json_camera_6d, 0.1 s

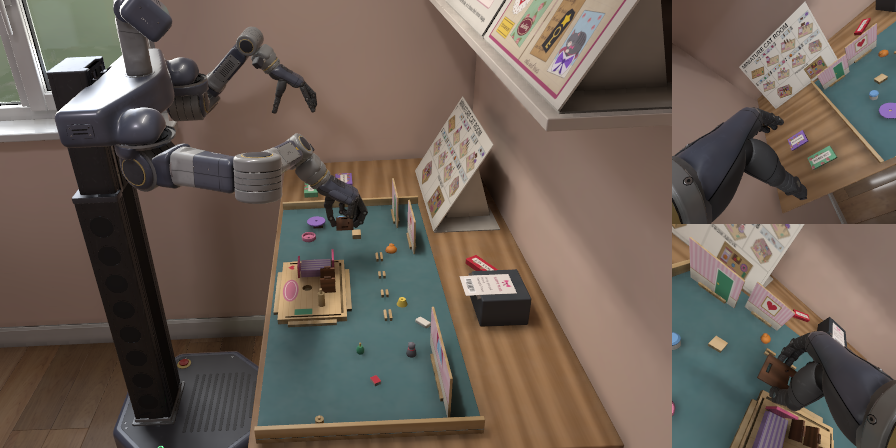R 23 -7 1568, 5 87 49, 100 -5 -1, 40, tips 15 19 124, 23 74 126, 7 74 125, -10 42 57, -21 41 52. L -130 -354 1870, 4 87 49, -100 5 0, 96, tips 15 12 123, 21 -106 124, 4 -106 125, -13 -107 122, -28 -104 102. Base. Camera 1697, -4 -87 -49
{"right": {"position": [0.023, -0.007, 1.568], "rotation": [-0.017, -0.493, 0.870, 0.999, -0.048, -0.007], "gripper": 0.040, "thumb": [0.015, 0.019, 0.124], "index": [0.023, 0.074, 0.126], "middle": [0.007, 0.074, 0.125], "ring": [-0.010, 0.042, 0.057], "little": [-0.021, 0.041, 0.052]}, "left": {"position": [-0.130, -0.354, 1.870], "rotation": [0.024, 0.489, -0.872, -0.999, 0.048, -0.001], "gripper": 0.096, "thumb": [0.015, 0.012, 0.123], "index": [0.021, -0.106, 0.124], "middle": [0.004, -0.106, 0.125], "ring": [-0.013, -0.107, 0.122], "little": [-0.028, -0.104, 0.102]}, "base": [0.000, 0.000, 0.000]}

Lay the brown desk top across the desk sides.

{"right": {"position": [0.009, 0.027, 1.533], "rotation": [-0.017, -0.491, 0.871, 0.999, -0.046, -0.006], "gripper": 0.026, "thumb": [0.016, 0.025, 0.123], "index": [0.023, 0.070, 0.125], "middle": [0.006, 0.071, 0.125], "ring": [-0.010, 0.042, 0.057], "little": [-0.021, 0.041, 0.052]}, "left": {"position": [-0.130, -0.354, 1.870], "rotation": [0.025, 0.491, -0.871, -0.999, 0.049, -0.001], "gripper": 0.096, "thumb": [0.015, 0.012, 0.123], "index": [0.021, -0.106, 0.124], "middle": [0.004, -0.106, 0.125], "ring": [-0.013, -0.107, 0.122], "little": [-0.028, -0.104, 0.102]}, "base": [0.000, 0.000, 0.000]}
